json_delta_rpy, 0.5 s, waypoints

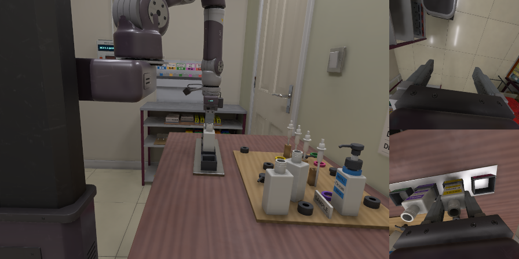R 317 -382 93, 0 0 -100, 100 -3 0, 48. L 442 245 273, 0 0 -100, 0 100 0, 94. Base. Camera -554 -312 310, 97 -2 -25, -1 -100 4

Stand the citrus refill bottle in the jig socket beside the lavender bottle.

{"right": {"position": {"x": 0.1, "y": -0.2, "z": -2.4}, "rotation": {"roll": -0.1, "pitch": -0.1, "yaw": 0.0}, "grip": 0.45}, "left": {"position": {"x": -0.1, "y": 0.3, "z": 0.0}}}
